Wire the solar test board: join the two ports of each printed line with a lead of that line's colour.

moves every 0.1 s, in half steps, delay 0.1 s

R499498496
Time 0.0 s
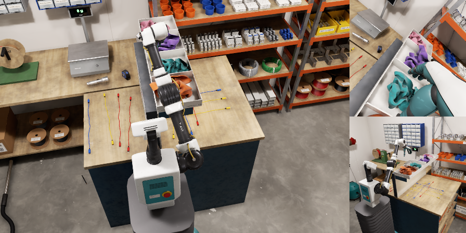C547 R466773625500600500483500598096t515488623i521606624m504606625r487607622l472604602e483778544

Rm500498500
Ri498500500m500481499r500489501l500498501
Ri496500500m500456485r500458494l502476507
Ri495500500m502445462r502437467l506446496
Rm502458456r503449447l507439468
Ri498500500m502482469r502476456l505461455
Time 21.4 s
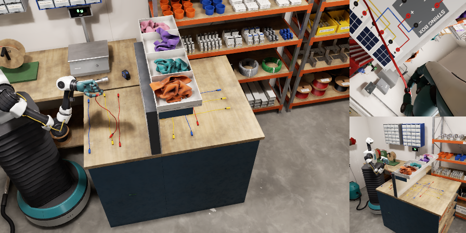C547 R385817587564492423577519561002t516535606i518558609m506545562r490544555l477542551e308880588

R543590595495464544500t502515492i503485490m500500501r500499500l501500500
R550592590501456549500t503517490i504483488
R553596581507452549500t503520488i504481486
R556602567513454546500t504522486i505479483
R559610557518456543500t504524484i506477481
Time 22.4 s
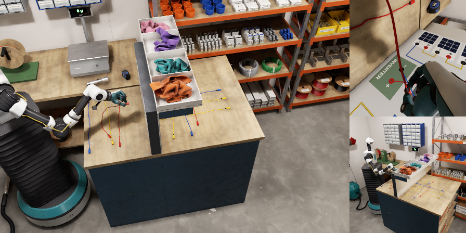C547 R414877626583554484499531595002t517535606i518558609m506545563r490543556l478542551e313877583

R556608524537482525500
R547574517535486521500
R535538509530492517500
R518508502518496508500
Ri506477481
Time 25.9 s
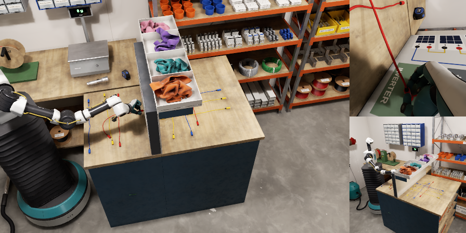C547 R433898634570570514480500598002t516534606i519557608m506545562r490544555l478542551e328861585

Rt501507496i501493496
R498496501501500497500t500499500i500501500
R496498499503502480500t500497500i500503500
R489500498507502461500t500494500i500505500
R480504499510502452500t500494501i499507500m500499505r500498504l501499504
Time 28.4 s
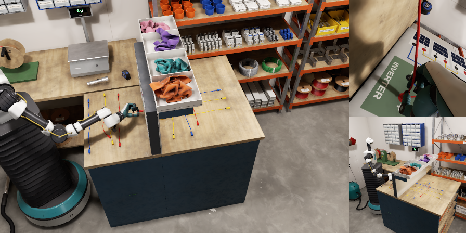C547 R430898633596521517483500599003t518534607i519560608m506543574r490540566l479539560e313877573

Rt500498500i500495500
Rt500496500i501495500
Rt500500499i500499499
Rt501505498i501497498m500500499r500500499l500501499
Rt501510496i501494495m500500497r500500497l501500498
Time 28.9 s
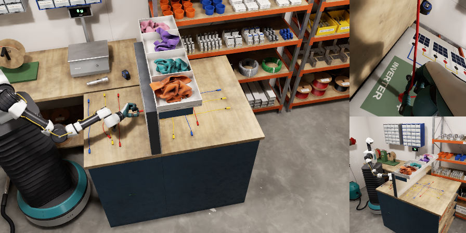C547 R430898633596521517483500599001t518533606i519554608m506543574r490540566l478539560e313877573

Rt501512494i502490493l501500497
Rt501512494i502489493m500500497r500500497l501501497
Rt501512494m500500497r500500497l501501497
Rt501512494i502488493m500500497r500500497
Rt502512494m500500497r500500497l500500498
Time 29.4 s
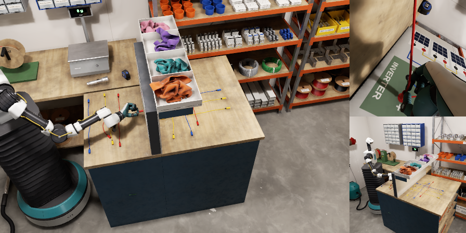C547 R429897633596521517483500599000t517536606i520553607m507544569r490540562l479540555e313877573

Rm500500497r500500497l500500498
hold
Rm500500497r500501497l500501498
hold
R500496500
R504494501m500501498r500501499l500501499
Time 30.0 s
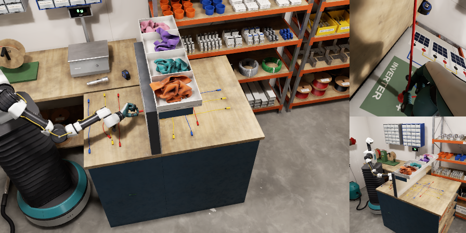C547 R429898633596521517483500599000t517536606i519553607m507544564r490541557l479541552e313877573

R511494502
R516494503
R522492503i502489494r499501499
R525494504
R529496504
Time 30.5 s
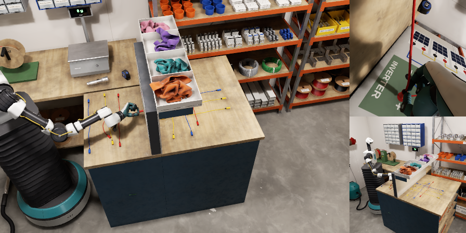C547 R430897634596521517483500598000t517535605i519553607m507545563r490542556l478542551e315876574

R534496505
R538494505
R540494505
R538494505
hold
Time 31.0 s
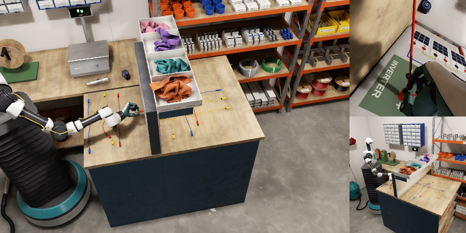C547 R431897634596522517482500598000t518536603i520555605m507545563r490542556l478542551e317874576

hold
R518496502t500506499i500493499
R500496500t500500501i500499500
R496498501t500497501i500502500
R496500501t500495501i500504500
R492500501
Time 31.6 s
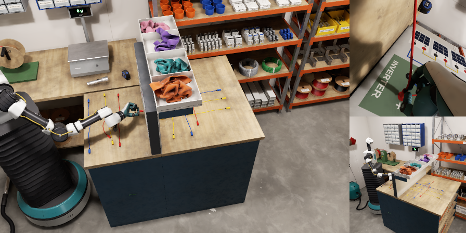C547 R431897634596521517483500598000t517536603i520555604m507545563r490542556l478542551e315876574

R492498501t501497501i500503501
R492496503i500504501m500499503r500499502l500499502
Rt500499501i499504502m500499507r500499504l501498503
Ri499504502m500498507r501497505l501498505
Rt500499502i499503502m500500506r500499506l500499503
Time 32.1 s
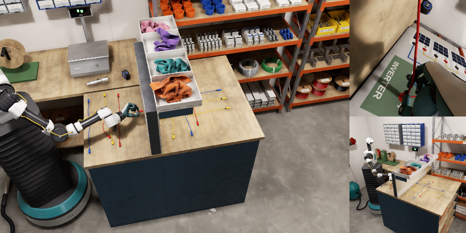C547 R430898634596521517483500599007t518531604i519561606m507544566r490541558l478541553e314877574

Rt500504501i500496501m500500506r500500506l500499505
R496498499t500504501i500496501
Rt500504500i500495500
Rt500503500i500495500r500500501
R496496499i501495500
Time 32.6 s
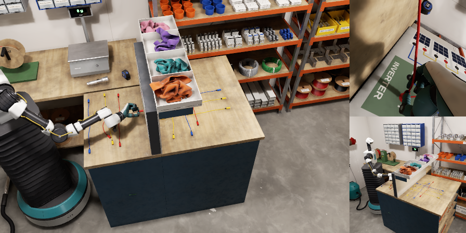C547 R430898633596521517483500599003t518534606i518559608m507543574r490541566l478539559e313877573

Rt500501500i501495500
Rt500502498i500497498m500501499r500500499
Rt500502498i500497497m500500498r500500498l501501499
Rt500504498i500496497m500500497r500500497l501501498
R496494501t500504498i501495498m500500497r500500497l501500498
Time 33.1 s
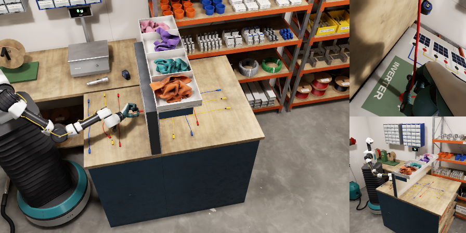C547 R430898633596521517483500599000t518535606i519555608m507543574r490540566l478539559e313877573

R498490501t500505498m500500497r500500497l500500498
R505490502i501494498m500500497l500500498
R511490502t500507498i501493497m500500497r500501498
R518492502t500507497r500501498l500501498
R524490502
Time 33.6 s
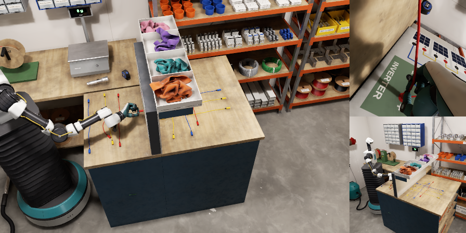C547 R430898634596521517483500598000t518535605i519555607m507543569r490540561l479540556e314876574

R529490504t501508497i502492496m500501498r500501498l500501498
R534490505
R531492504t501509497i502490496m500501498r500501498
R536492504
R536492504t500510497i500489496m500500498l500500499
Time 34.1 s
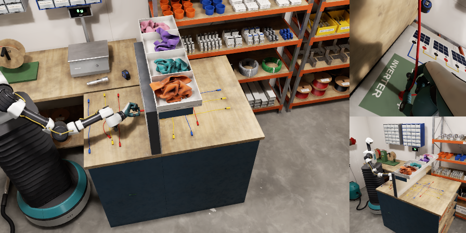C547 R432897634596521517482499598000t519536604i521556606m507545566r490542559l478541553e317874576

hold
Rt498511497r500501498l500501499
hold
R529492504t500508499i495493499m500500499
R514494503t501502500i497497500r500499501l500499500
